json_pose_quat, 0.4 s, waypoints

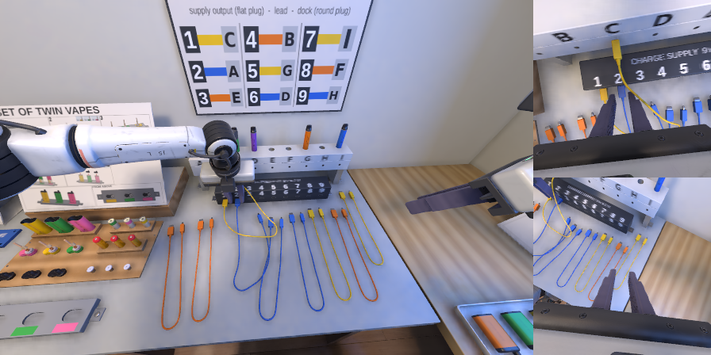R 360 -326 221, 44 16 -88, 34 -94 0, 26. L 536 70 65, 26 0 -97, 0 -100 0, 26. Base. Head -4 42. Camera 153 -5 498, 74 -5 -67, -6 -100 0
{"right": {"position": [0.360, -0.326, 0.221], "rotation": [0.043, -0.955, -0.169, -0.240], "gripper": 0.026}, "left": {"position": [0.536, 0.070, 0.065], "rotation": [0.001, -0.992, -0.001, -0.129], "gripper": 0.026}, "base": [0.000, 0.000, 0.000], "head": [-0.062, 0.739]}

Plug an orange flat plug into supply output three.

{"right": {"position": [0.359, -0.326, 0.221]}, "left": {"position": [0.510, 0.099, 0.108], "rotation": [0.002, -0.991, -0.013, -0.130]}, "head": [-0.062, 0.740]}
